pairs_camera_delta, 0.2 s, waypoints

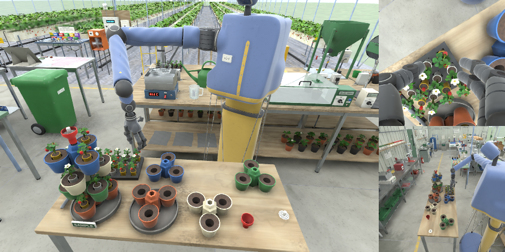R -325 110 1204, -1 84 54, 80 33 -51, 65, tips 0 -44 176, 15 43 178, -15 43 178. Base. Camera 895, 1 -84 -54

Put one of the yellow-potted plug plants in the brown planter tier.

position x=-2 y=+21 z=+14 grip=-10 thumb thumb_x=+0 thumb_y=+5 thumb_z=+0 index index_x=+0 index_y=-5 index_z=+0 middle middle_x=+0 middle_y=-5 middle_z=+0 | base forward=+0 left=+0 turn_left=+0.0
